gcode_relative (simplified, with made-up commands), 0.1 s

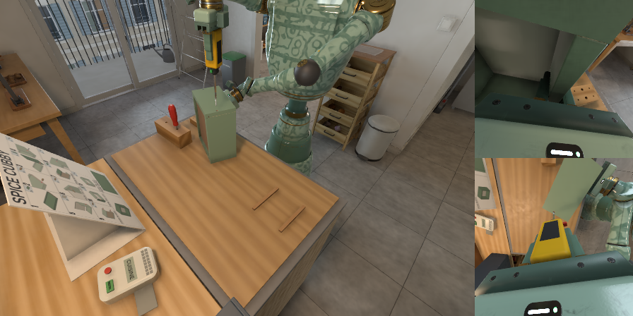R 561 -61 460, 1 -1 -100, -97 -23 -1, 42. L 451 -212 140, 79 -43 -43, -48 -88 0, 16. Base. Camera 1082 458 704, -56 -46 -68, -63 77 -1

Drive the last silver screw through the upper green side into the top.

T1 G91 G1 X-0.1 Y0.5 Z-0.2 A0.0 B0.0 C0.0 S31.6
T2 G91 G1 X0.0 Y0.0 Z0.0 A0.0 B0.0 C0.0 S0.0
